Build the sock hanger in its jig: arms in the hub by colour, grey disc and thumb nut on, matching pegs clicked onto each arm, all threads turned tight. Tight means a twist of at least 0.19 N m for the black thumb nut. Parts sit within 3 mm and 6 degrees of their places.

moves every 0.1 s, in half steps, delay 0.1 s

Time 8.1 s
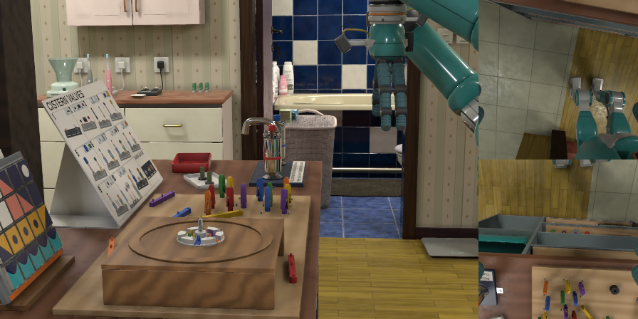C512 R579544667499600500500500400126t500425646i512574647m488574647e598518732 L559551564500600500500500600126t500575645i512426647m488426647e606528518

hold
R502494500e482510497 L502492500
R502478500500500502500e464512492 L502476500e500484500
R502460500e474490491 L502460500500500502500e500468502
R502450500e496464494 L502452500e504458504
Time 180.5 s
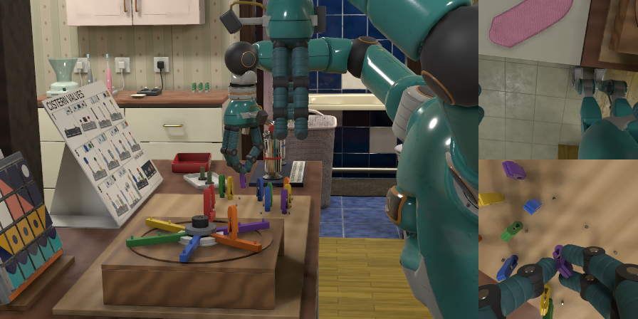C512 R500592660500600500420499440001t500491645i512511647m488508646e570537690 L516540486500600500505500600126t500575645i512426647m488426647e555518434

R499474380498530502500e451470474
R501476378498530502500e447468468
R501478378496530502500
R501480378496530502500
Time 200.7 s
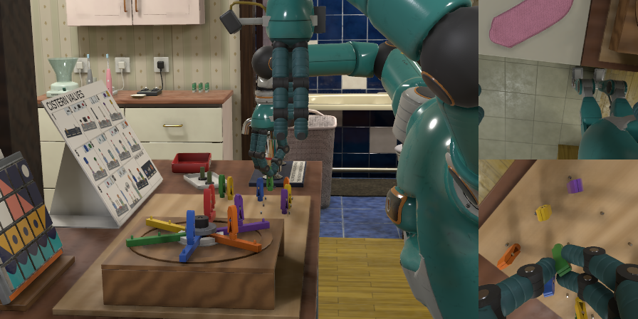C512 R515595667500600500425500433000t500491645i512511647m488505646e586540693 L516540486500600500505500600126t500575645i512426647m488426647e555518434

hold
R500500500
R498498496
R491486478500496500500
R480472455500492500500
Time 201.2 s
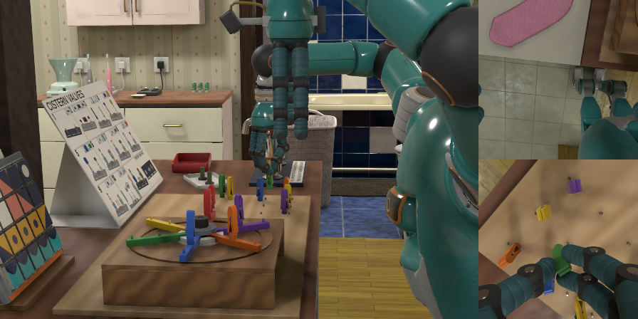C512 R515594667500600500425500433000t500491645i512511647m488505645e585540693 L516540486500600500505500600126t500575645i512426647m488426647e555518434

R469468425498486500500
R460470402498484500500e423476481
R455474392498484500500e415468474
R453474390496482502500
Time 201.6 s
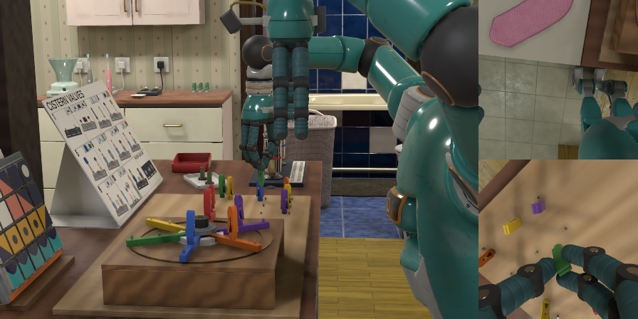C512 R509588652500600499432499427000t500491645i512511647m488505645e573537690 L516540486500600500505500600126t500575645i512426647m488426647e555518434

R455482392496482500500
R455482392496482500500i500486494m500495498
R455484390496482500500e413472442
R453484390496482502500e417472434
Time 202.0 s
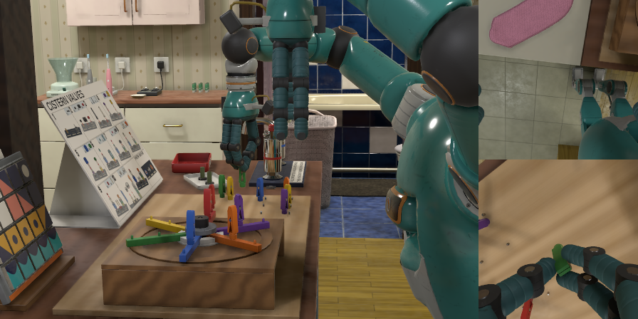C512 R499584629500600497442498419000t500491645i512511647m488505645e554530682 L516540486500600500505500600126t500575645i512426647m488426647e555518434

R453484390498484502500e419478427
R453486390498484502500e423486423
R453490388496482500500e428488417
R455490388496482500500e434490411
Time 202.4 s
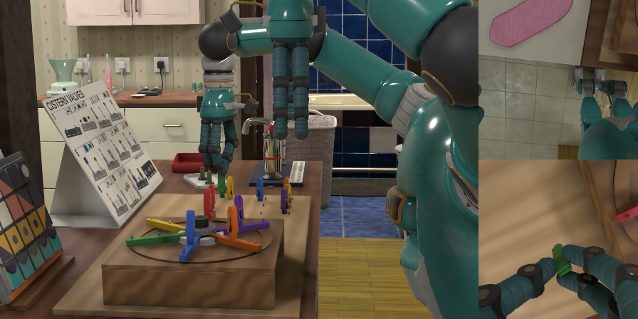C512 R489580605500600496453496412000t500491645i512511647m488506646e536526666 L516540486500600500505500600126t500575645i512426647m488426647e555518434

R455490390496482502500e442492408
R453492390496482502500
R453492390496482500500
R455498390498482500500t500512494i500485493
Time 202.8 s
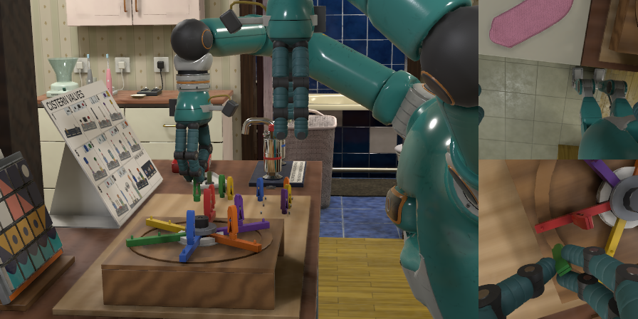C512 R479578580501600493465494406000t500491645i512511647m488506646e522524646 L516539486500600500505500600126t500575645i512426647m488426647e555518434

R455502392498482502500t500514493i500484492m500493497e465512387
R460506400498484502500t500516492i500482492m500492497e475514391
R469514425496488500500t500517491i500482491m500491496e484516419
R480522455e492518454
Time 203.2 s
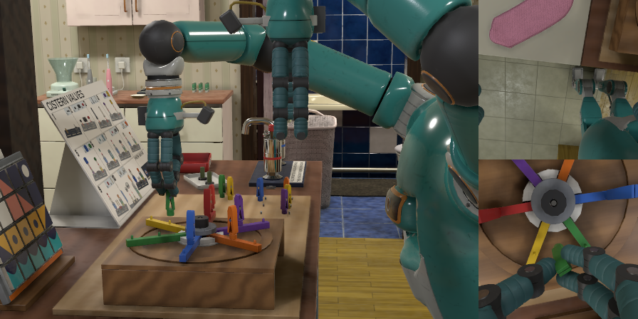C512 R470578557502600492478493403000t500491645i512510647m488505646e514527621 L516540486500600500505500600126t500575645i512426647m488426647e555518434

R489516482498498502500t500514493i500484492m500494497
R498508496t500511495i500486494m500496499
hold
hold
